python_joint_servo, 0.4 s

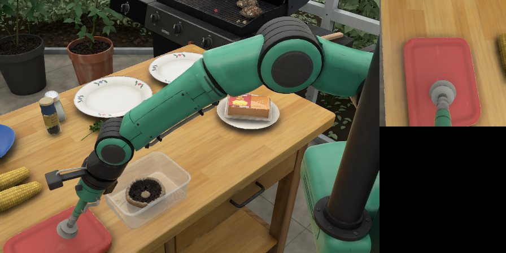R joints -94 58 2 68 1 23 139, 15 692 64, -3 48 -88, 72 62 31, 40. Torso joints 766. Camera -497 395 733, 80 6 -60, 7 -100 0
arm.servo_j([-1.632, 1.013, 0.029, 1.189, 0.015, 0.405, 2.420])
arm.gripper.move(0.040)
torso.move(0.766)

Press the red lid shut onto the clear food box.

arm.servo_j([-1.626, 1.313, -0.080, 0.816, 0.025, 0.692, 2.412])
